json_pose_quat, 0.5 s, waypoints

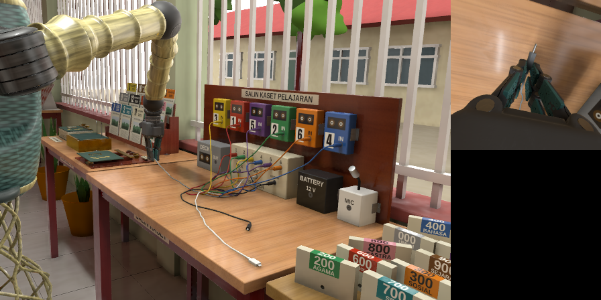R 791 203 71, 0 1 -100, 95 -31 0, 10. Base. Camera -325 -1123 425, 76 63 -18, 64 -76 3
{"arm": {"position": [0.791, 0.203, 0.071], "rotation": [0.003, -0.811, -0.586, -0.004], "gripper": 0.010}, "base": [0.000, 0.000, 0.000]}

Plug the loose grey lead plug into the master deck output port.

{"arm": {"position": [0.759, 0.145, 0.150], "rotation": [0.005, -0.933, -0.360, -0.002], "gripper": 0.000}}
